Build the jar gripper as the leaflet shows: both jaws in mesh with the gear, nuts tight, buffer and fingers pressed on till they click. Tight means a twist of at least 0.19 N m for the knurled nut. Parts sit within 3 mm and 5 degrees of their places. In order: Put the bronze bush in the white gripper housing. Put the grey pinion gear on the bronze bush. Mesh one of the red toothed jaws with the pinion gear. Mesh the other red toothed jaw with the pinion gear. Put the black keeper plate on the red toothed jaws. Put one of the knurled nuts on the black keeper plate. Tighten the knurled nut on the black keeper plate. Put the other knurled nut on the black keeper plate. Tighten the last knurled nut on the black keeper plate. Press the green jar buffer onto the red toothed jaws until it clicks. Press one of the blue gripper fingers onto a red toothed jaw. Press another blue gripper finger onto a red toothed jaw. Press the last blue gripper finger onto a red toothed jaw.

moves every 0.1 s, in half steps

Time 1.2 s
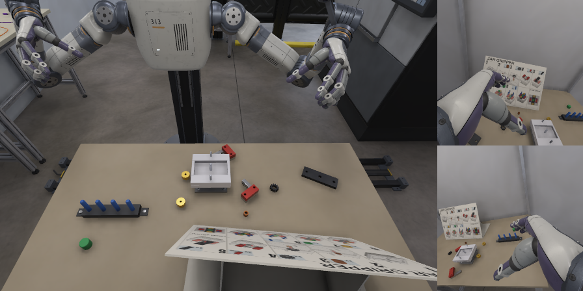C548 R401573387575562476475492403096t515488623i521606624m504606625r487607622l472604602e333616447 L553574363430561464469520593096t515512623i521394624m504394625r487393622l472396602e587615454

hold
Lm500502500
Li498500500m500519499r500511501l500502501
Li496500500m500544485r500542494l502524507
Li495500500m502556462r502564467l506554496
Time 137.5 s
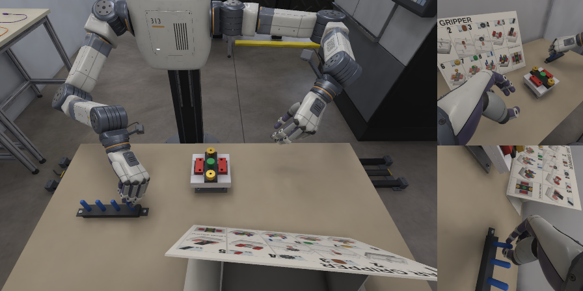C548 R444637322472580447588500453002t515534624i516558626m506543574r490540566l478539560e376621408 L545611364444582514523500597033t515477624i524429625m506429625r490460566l479461559e598576460

Rt500502499i500497499
Rt501507498i501492497m500500498r500500498l501500498
Rt502512496i502488495m500500497r500500497
Rm500500497l501500497
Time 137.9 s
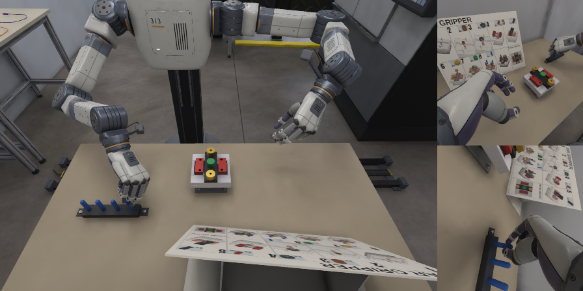C548 R444637322472580447588500453001t515534624i516556625m506543572r490540564l479539558e376621408 L545611364444582514523500597033t515477624i524429625m506429625r490460566l479461559e598576460

Rt501513496i502488496m500500497r500500497l501500497
R500486500500498500500m500500497r500500497
R502462501500494500500t501511497i501490497m500500497l500500498
R513436506500486500500t501507498i501494498m500500497r500500497l500500498
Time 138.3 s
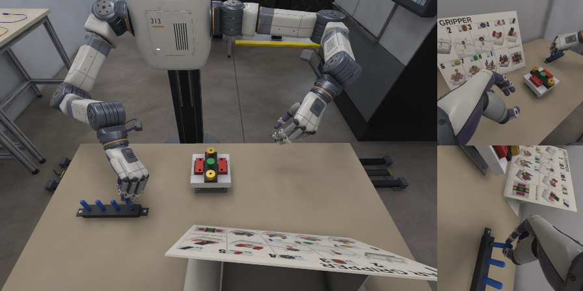C548 R444633323473580446590500456000t515535624i516556626m507544569r491540561l479539555e375619408 L545611364444582514523500597033t515477624i524429625m506429625r490460566l479461559e598576460

R533422520500476500500t501506498i501495498m500500497l500500498
R555422533500470500500m500500497l500501498
R574432540500466500500m500501498r499501499
R585448546500466500500
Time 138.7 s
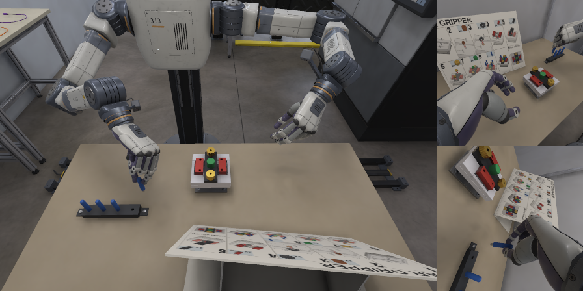C548 R456618329485580442597500476001t515534624i516557625m507544566r490540559l479540553e378613403 L545611364444582514523500597033t515477624i524429625m506429625r490460566l479461559e598576460

R590460549500466500500
R595470552500466500500
R596480551500466500500
R594492549501466498500
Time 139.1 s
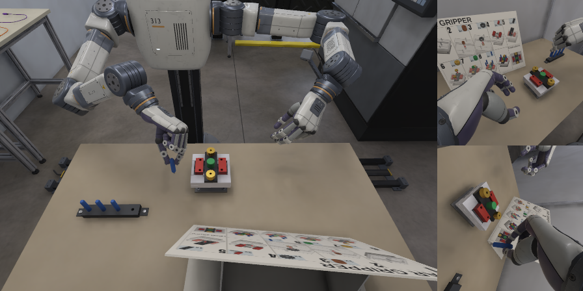C548 R476612339500580440600500500002t515534624i516557625m507545565r490541559l479540553e387610399 L545611364444582514523500597033t515477624i524429625m506429625r490460566l479461559e598576460

R591504547501466498500
R571518538500472500500
R540530522500480500500
R518530510500486500500
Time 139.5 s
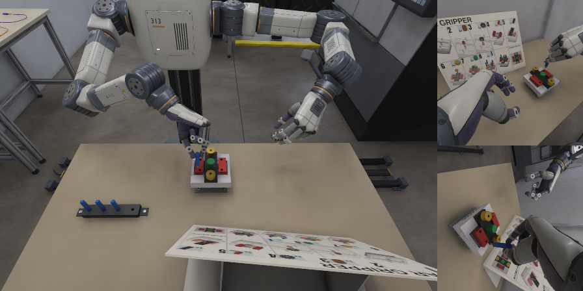C548 R489616346510580441598500517002t515534624i516557625m507545565r490541559l479540553e394611398 L545611364444582514523500597033t515477624i524429625m506429625r490460566l479461559e598576460

hold
R502504501501498498500
hold
hold
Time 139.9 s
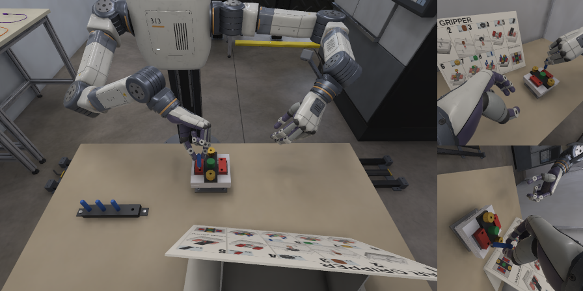C548 R490617346512580441598500519002t515534624i516557625m507545565r490541559l479540553e394612399 L545611364444582514523500597033t515477624i524429625m506429625r490460566l479461559e598576460

R497506501499500497500
R496512499499500494500
R497516501t502505499r500501500
R500514500
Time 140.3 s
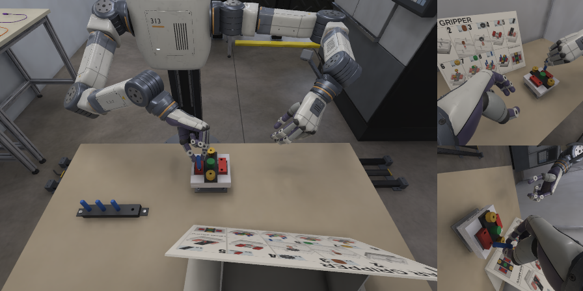C548 R489620346514579441598497519002t515534624i516557625m507545565r490541559l479540553e393614400 L545611364444582514523500597033t515477624i524429625m506429625r490460566l479461559e598576460

R500510500
hold
hold
hold
R502504501t501510497i501491497m500499501
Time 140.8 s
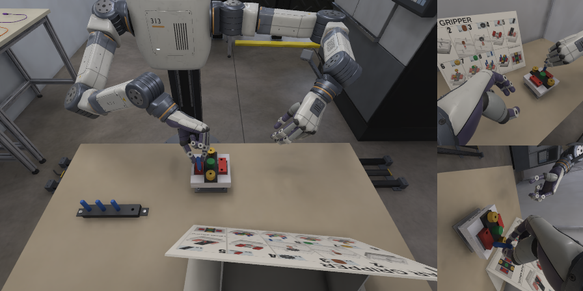C548 R489621346514579441598497519002t516534624i516557625m507545565r490541559l479540553e393614400 L545611364444582514523500597033t515477624i524429625m506429625r490460566l479461559e598576460

R502510501t502516495i502486495m500499500r500501499l500501500
R500514500i503485494m500500498r500501498l500501499
R498512499
R498514499t503517494i503483493r500501498l500501499
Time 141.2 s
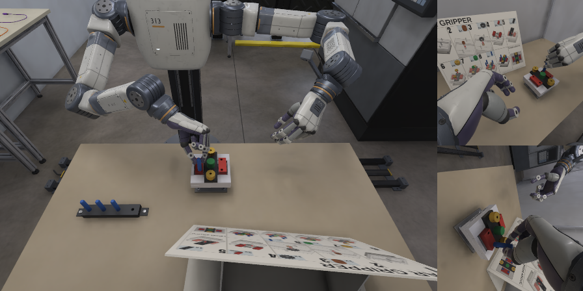C548 R489622346514579441598497519000t515535624i517556625m507544564r490542557l478541552e393615401 L545611364444582513523500597033t515477624i524429625m506429625r490460566l479461559e598576460

R498518499t503520492i502480491m500501499
R498522499t504524490i503477489l500500499
R498524499t506526489i502474487
R499512497t504518492i498484491
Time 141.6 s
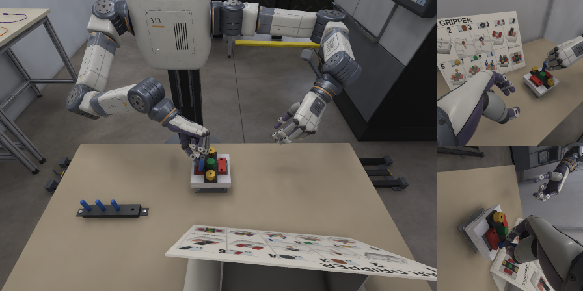C548 R489625347514579441598497519000t511543621i519547622m507545563r490543556l478542551e392617402 L545611364444582514523500597033t515477624i524429625m506429625r490460566l479461559e598576460

Rt506514494i501487493l501500500
R501494498t505492504i498506504m500498511r500497510l501497509
R502488497
R502482497i499504503
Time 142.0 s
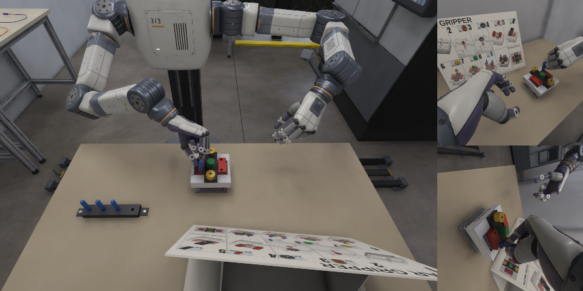C548 R489625347514580441598498519000t511537624i518547624m507543571r490540564l479539558e392617402 L545611364444582513523500597033t515477624i524429625m506429625r490460566l479461559e598576460

R502480497t505512497i500496498m500500502r500500501l500500501
R504484498t505528489i503484491m500500497r500500497l500501498
Rt506538481i506474482l501500497
Ri506474483m500500497r500500497l501501497
